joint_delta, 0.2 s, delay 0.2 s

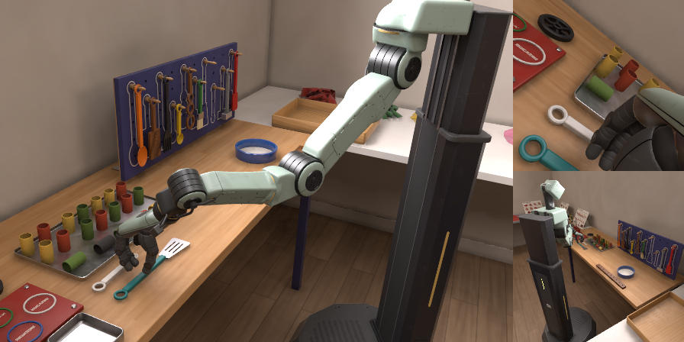R joints -34 47 58 147 87 -120, 748 322 43, 0 0 -100, 87 -49 0, 23, tips 20 36 148, 30 78 150, 8 77 149, -13 48 79. Torso joints 578. Base. Camera 583 1294 744, -10 -90 -42, -100 8 5

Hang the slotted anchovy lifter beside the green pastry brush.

R502491477499472516497t500503500i500499500m500499500r500499500 B500500500
